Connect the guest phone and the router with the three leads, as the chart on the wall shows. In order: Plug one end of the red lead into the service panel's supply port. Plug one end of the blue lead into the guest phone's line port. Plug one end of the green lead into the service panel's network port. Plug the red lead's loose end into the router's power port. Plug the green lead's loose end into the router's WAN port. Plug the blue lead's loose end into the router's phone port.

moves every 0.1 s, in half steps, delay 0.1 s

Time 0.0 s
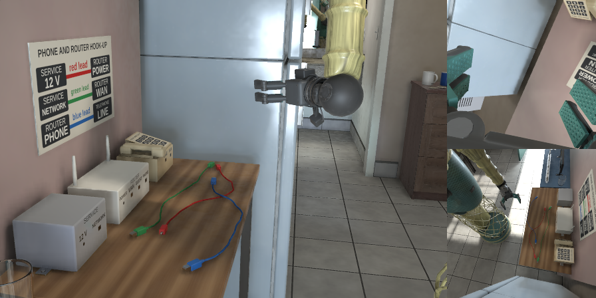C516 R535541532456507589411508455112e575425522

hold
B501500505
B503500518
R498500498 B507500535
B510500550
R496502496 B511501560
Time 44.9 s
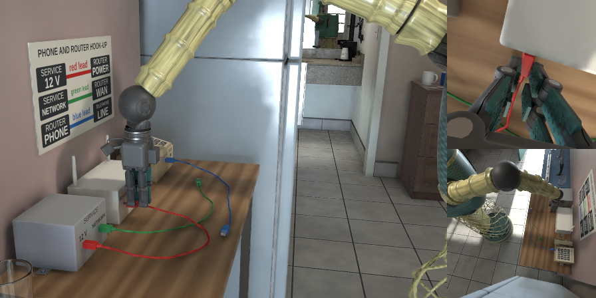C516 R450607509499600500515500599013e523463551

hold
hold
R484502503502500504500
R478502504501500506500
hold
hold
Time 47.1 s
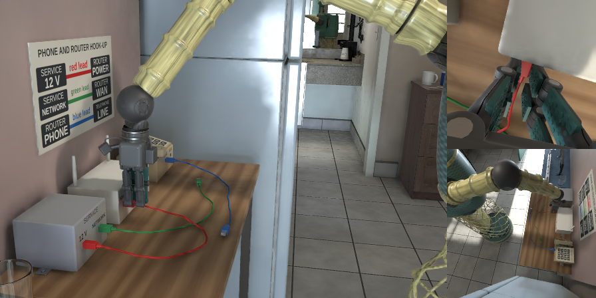C516 R449607509497600500515500599014e523462550

hold
hold
hold
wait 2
R518478498
R536456497500502500500e525452512
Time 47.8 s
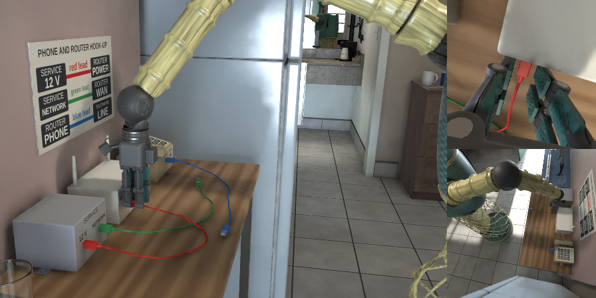C516 R449607510498600500515500599027e524460550

R549444513497516506500
R557452535497532512500
R556468563497542514500
R551482583497548512500
R544492590495550508500
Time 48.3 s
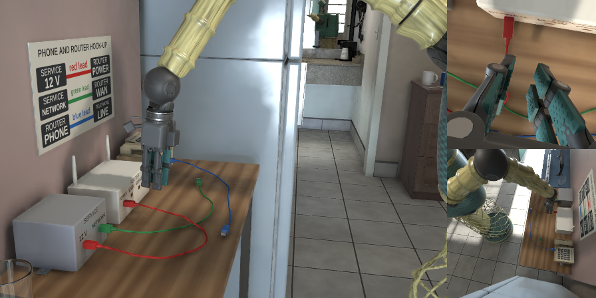C516 R461596517490600500535504594027e533444552

R541496594496550504500e530466523
R541498596496550500500e525476530
R541498594496550498500e523478528
R542500592498548500500e523482528
R540500592498548500500e523486530
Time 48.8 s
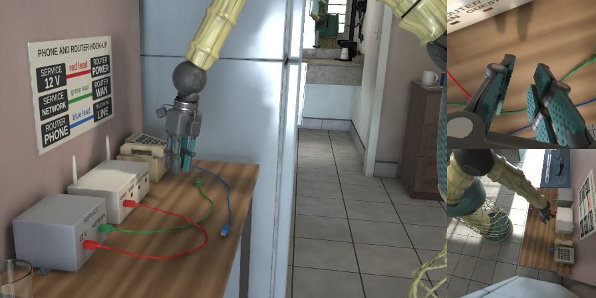C516 R474595545487599501576509564027e543434560

R540504592497548494500e519496538
R539512594495550489500e515506550
R536530586495548486500
R531546573496544484500
R518554542497528488500
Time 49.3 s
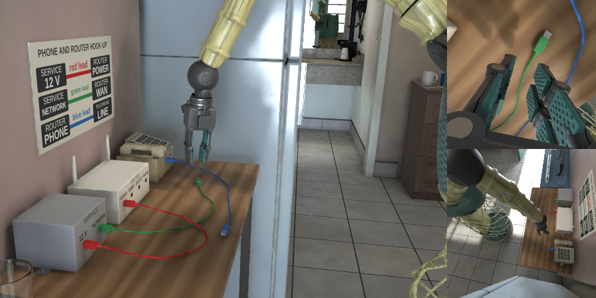C516 R483598567494600501596506528027e546435570

R507552513499512494500
R502530498
hold
R500498498
hold
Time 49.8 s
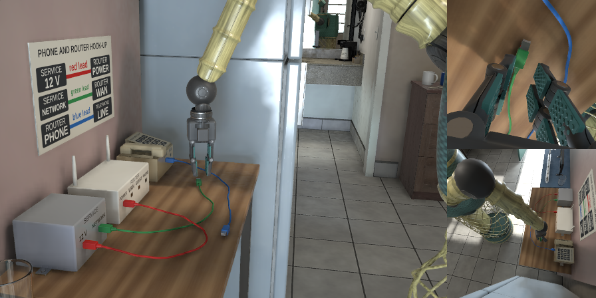C516 R485608573500600500599500515027e541443574

hold
hold
hold
R500498498
hold
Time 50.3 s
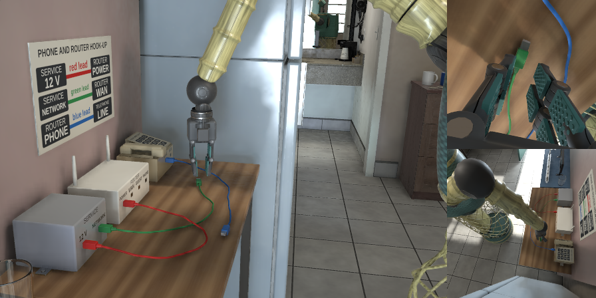C516 R485608573500600500599500515027e541443574

hold
hold
R495520493500504500500
R489538491500508500500
R491542493500506500500
R496532498
